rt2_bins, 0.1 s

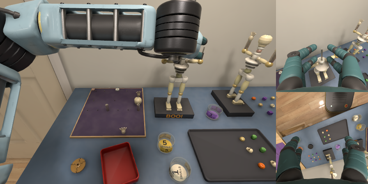R 381 -281 298, 0 0 -100, 0 100 0, 112, tips 19 -66 131, 19 66 131, -19 66 131, -19 -66 131. L 566 31 262, 91 -8 -41, -9 -100 0, 26, tips 19 21 131, 19 -21 131, -19 -20 131, -19 21 130. Base. Head 20 37. Camera 135 29 403, 75 27 -61, 34 -94 0

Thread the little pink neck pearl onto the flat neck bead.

0 128 128 128 128 128 128 0 128 128 128 128 128 128 128 128 128 128 128 128 114 130 129 128 128 131 217 128 126 128 128 132 128 128 132 127 128 125 127 128 128 128 128 128
